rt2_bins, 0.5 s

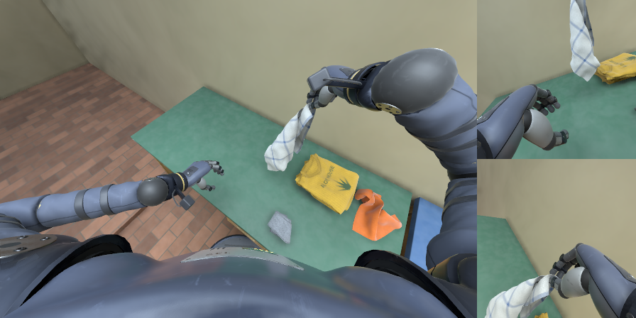R 471 -172 1252, 28 7 -96, 96 1 28, 0, tips 16 42 123, 21 57 125, 4 56 124, -12 52 122, -28 54 109. L 358 97 991, 10 -42 -90, -87 39 -28, 43, tips 15 -18 124, 21 -76 125, 4 -76 125, -13 -76 122, -28 -78 109. Base. Head 3 58. Camera 119 4 1528, 53 3 -85, 5 -100 0

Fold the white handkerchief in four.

0 142 148 128 128 138 63 255 128 128 128 128 128 128 128 128 128 128 128 128 128 128 128 142 123 149 108 147 173 143 128 128 128 128 128 128 128 129 128 128 129 128 128 128 128 128 128 128 128 128
